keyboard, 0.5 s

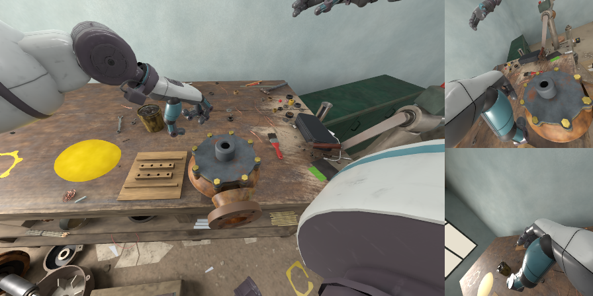R 280 52 662, -88 38 -30, -31 2 95, 84, tips 21 6 153, 30 110 155, 6 110 155. L -93 299 354, 2 100 3, -77 4 -64, 30, tips 24 -23 137, 24 -92 136, 8 -55 93. Base. Head -38 48. Camera 559, 0 74 67, 100 0 0

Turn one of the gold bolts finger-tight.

R> x1 L> a1 f13 s7 q11 x8 thumb 0 -4 0 index 1 7 -1 middle 0 0 -2
